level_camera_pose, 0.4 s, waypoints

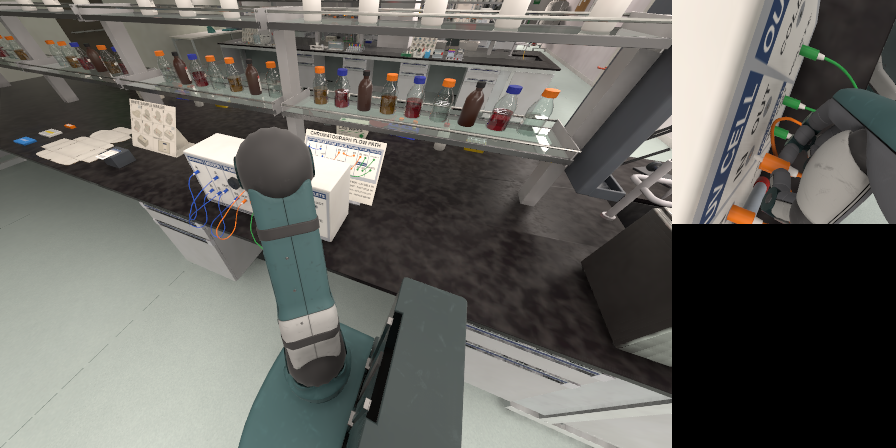R -202 566 663, -51 49 71, 47 85 -25, 0, tips 17 35 106, 19 56 108, 6 45 63. Base. Head -66 46. Camera 1559, 0 72 70, 100 0 0
R449641416449549571547585475000t500500500i500500500m500500500 B500500500 E500500

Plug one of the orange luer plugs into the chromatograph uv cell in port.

R450641417450549571547585475001t503517490i504483489 E501500
